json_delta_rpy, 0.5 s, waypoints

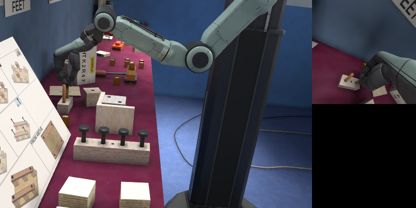R 107 -690 100, 0 0 -100, -31 -95 0, 0, tips 20 45 149, 27 61 147, 5 64 147, -16 79 145. Base. Camera 1261 -464 478, -93 8 -35, 4 99 11

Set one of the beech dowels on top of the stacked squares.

{"arm": {"position": {"x": 0.0, "y": 0.9, "z": 44.1}, "rotation": {"roll": 0.0, "pitch": 0.0, "yaw": 0.5}, "thumb": {"thumb_x": -3.1, "thumb_y": 9.0, "thumb_z": -2.2}, "index": {"index_x": 0.1, "index_y": -3.5, "index_z": -0.3}, "middle": {"middle_x": 0.8, "middle_y": -6.4, "middle_z": -3.2}}}
